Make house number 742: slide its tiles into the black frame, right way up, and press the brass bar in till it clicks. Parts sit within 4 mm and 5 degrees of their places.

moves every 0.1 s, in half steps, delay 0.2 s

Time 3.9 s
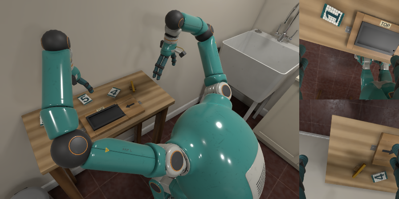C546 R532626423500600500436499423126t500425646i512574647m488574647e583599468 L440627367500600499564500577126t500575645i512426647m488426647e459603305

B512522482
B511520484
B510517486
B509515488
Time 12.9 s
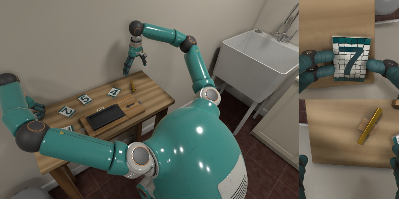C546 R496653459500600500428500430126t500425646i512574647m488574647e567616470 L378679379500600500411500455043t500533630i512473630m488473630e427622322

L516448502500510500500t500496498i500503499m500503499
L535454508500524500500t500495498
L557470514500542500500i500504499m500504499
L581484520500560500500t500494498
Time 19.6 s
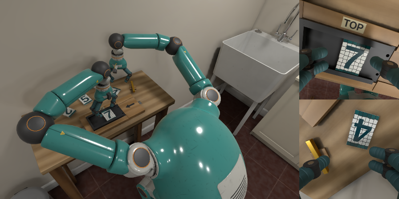C546 R473661437500600500401500511061t500460640i512539641m488539641e544613458 L462667389499600499551501586063t500540639i512461640m488461640e431613321

R477516481498524501500 L458500504500418500500e503494486
R483522485500520500500 L458500504500416500500
R489534489500512500500 L458500504500416500500e495510493
R493542494500506500500 L458500504500418500500e493514494
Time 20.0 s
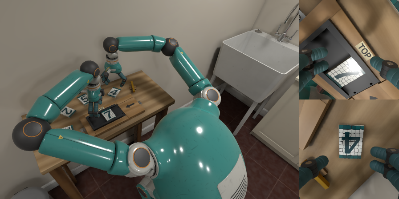C546 R468664433500600500405500531062t500460640i512539641m488539641e539615454 L453667389500600500491500600063t500541639i512461640m488461640e431613318

R497538499 L458500504500418500500
R500526500 L458500504500416500500
R502512499 L458500504500416500500
L458500504498416501500
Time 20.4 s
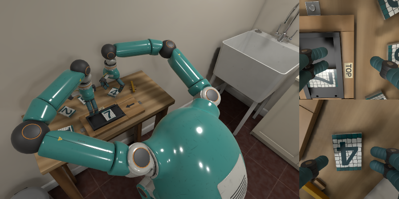C546 R467672432500600500406500535062t500460640i512539641m488539641e538618455 L444667390500600500433500575063t500541639i512461640m488461640e430615317

R500500500 L458500504500416500500e503494501
L458500504500416500500e504492499
L458500504500418500500e502496499
L458500504500418500500e501498504
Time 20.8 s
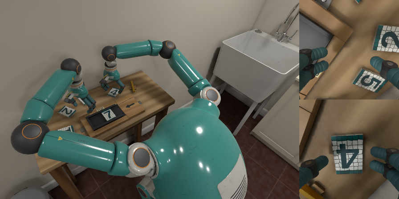C546 R467673431500600500406500535062t500460640i512539641m488539641e538618456 L434667391500600500402500520063t500541639i512461640m488461640e430614317

L458500504500418500500e501496504
L458500504500416500500
L458500504500416500500
L460502503500420500500
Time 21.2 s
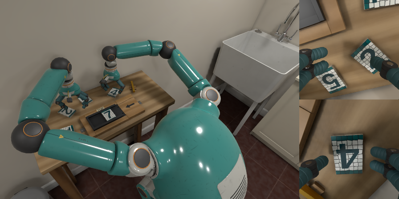C546 R467673431500600500406500535062t500460640i512539641m488539641e538618456 L425667392500600500409500458063t500541639i512461640m488461640e431613318

L465504503500430500500
L471508503500442500500
L481520501500460500500
L489528500501478502500
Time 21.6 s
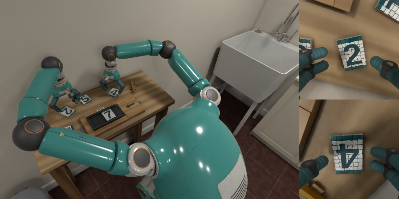C546 R467673431500600500406500535062t500460640i512539641m488539641e538618456 L417668392500600500447500415063t500541639i512461640m488461640e430614320

L496528500501490502500
L500522500
L500512500
hold
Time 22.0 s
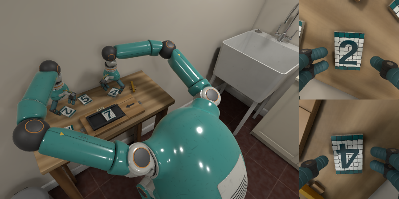C546 R467673431500600500406500535062t500460640i512539641m488539641e538618456 L415673392500600500461500408063t500541639i512461640m488461640e430616319

L500500500
hold
hold
R501512502501500502500t500504495i500495493m500495493
R501524504t500505493
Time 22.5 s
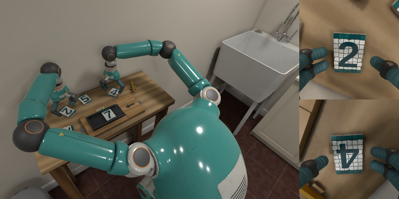C546 R467673431500600500406500535062t500460640i512539641m488539641e538618456 L415674393500600500460500408063t500541639i512461640m488461640e430616319

R501524504i500496493m500496493
R501516502i500496495m500496495
R500510500t500501498i500495497m500495497
R500508500t500501498
